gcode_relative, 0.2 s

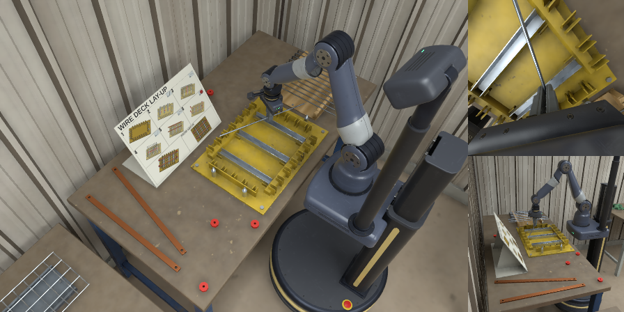R 472 -67 932, -1 -1 -100, 89 -45 0, 5. Base. Camera -86 917 2220, 35 -46 -81, -80 -60 0

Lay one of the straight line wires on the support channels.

G91 G1 X26.7 Y34.7 Z-0.6 A0.1 B-0.2 C13.0 S0.0
